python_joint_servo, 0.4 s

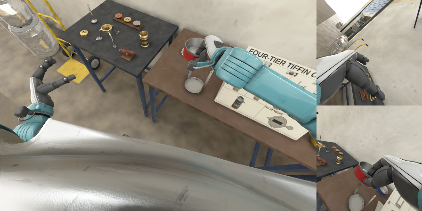R joints 53 30 -68 121 10 -79 81, 483 -36 313, 30 28 -91, 95 -1 31, 0, tips 15 40 124, 20 54 125, 4 52 126. L joints -45 14 25 125 35 11 85, 323 412 316, 91 -41 8, -41 -91 -2, 96, tips 15 12 123, 21 -106 124, 4 -106 125. Torso joints 455. Base. Camera 88 15 691, 43 10 -90, 23 -97 0
right.servo_j([0.933, 0.522, -1.193, 2.104, 0.173, -1.372, 1.418])
right.gripper.move(0.000)
right.move_thumb(0.015, 0.040, 0.124)
right.move_index(0.020, 0.054, 0.125)
right.move_middle(0.004, 0.052, 0.126)
left.servo_j([-0.784, 0.248, 0.444, 2.177, 0.612, 0.188, 1.482])
left.gripper.move(0.096)
left.move_thumb(0.015, 0.012, 0.123)
left.move_index(0.021, -0.106, 0.124)
left.move_middle(0.004, -0.106, 0.125)
torso.move(0.455)
base.move(0.000, 0.000, 0.000)

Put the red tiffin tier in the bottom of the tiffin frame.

right.servo_j([0.764, 0.297, -1.334, 1.881, -0.202, -1.531, 1.680])
right.move_thumb(0.013, 0.054, 0.119)
right.move_index(0.020, 0.043, 0.120)
right.move_middle(0.004, 0.046, 0.123)
left.servo_j([-0.785, 0.248, 0.444, 2.178, 0.612, 0.188, 1.482])
